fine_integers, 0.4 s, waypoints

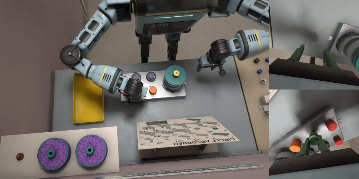R 407 -191 89, -24 9 -97, -34 -94 0, 28. L 328 181 131, 0 0 -100, 4 -100 0, 65. Base. Camera 736 -205 1133, -31 0 -95, 7 100 -2
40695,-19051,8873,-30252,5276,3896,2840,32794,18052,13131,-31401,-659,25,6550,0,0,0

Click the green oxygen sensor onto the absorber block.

40610,-19102,8420,-30304,5293,4003,1601,32798,18063,13115,-31402,-663,31,6550,-14,1,1
